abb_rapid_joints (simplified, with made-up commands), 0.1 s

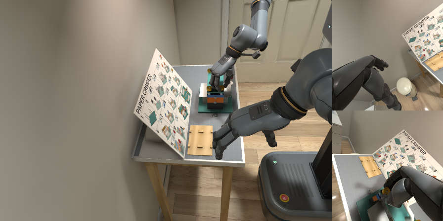R joints 51 59 -78 126 29 -57 64, 494 -43 944, -1 1 -100, 88 48 0, 17, tips 17 30 123, 25 64 125, 6 64 125, -14 42 56. L joints -25 88 38 105 -92 67 -172, 479 427 1158, 0 0 -100, -100 -1 0, 96, tips 17 13 122, 29 -106 123, 6 -107 125, -18 -107 121. Torso joints 728. Base. Camera 563 774 1609, 17 -70 -69, -99 -10 -14
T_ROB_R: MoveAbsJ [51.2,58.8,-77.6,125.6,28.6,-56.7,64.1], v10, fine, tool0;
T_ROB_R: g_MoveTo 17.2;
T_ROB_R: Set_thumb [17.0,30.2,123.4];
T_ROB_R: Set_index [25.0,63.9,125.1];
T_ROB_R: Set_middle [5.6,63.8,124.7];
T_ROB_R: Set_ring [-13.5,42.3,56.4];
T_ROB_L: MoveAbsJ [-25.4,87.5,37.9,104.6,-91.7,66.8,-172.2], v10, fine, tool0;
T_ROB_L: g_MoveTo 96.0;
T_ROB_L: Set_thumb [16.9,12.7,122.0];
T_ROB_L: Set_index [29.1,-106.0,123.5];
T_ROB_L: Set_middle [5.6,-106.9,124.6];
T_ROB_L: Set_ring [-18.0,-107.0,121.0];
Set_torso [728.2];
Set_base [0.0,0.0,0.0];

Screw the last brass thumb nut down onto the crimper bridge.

T_ROB_R: MoveAbsJ [48.6,50.2,-76.1,124.5,20.4,-78.8,87.5], v400, fine, tool0;
T_ROB_R: g_MoveTo 2.7;
T_ROB_R: Set_thumb [18.4,41.6,120.3];
T_ROB_R: Set_index [25.0,57.0,123.3];
T_ROB_R: Set_middle [5.6,57.9,123.0];
T_ROB_R: Set_ring [-13.4,42.3,56.3];
T_ROB_L: MoveAbsJ [-25.4,87.6,37.8,104.6,-91.7,66.8,-172.2], v10, fine, tool0;
Set_base [-0.1,0.0,0.0];
